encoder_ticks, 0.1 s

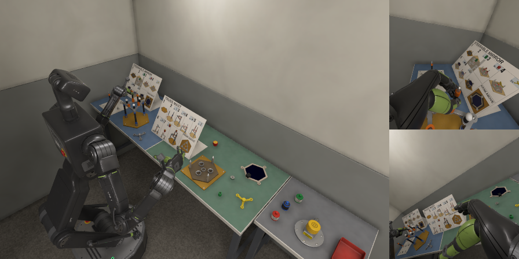R joints -14 39 73 122 -66 91 -132, 277 -381 376, 23 92 -31, 97 -25 0, 96, tips 15 -12 123, 21 106 124, 4 106 125, -13 107 122, -28 104 102. L joints 29 15 6 104 -23 -86 91, 580 430 227, 74 3 -67, 4 -100 -1, 6, tips 15 -37 125, 24 -57 126, 6 -58 125, -10 -42 58, -21 -41 52. Torso joints 440. Base. Camera -196 -995 1141, 57 54 -63, 71 -70 4
1885,2492,2874,3437,1292,3081,542,96,15,-12,123,21,106,124,4,106,125,-13,107,122,-28,104,102,2377,2218,2119,3230,1790,1067,3088,6,15,-37,125,24,-57,126,6,-58,125,-10,-42,58,-21,-41,52,440,0,0,2048

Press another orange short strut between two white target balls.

1885,2492,2873,3437,1292,3080,542,96,15,-12,123,21,106,124,4,106,125,-13,107,122,-28,104,102,2373,2217,2120,3225,1788,1074,3092,0,16,-61,115,21,-45,121,6,-48,120,-10,-42,57,-20,-41,53,440,0,0,2048
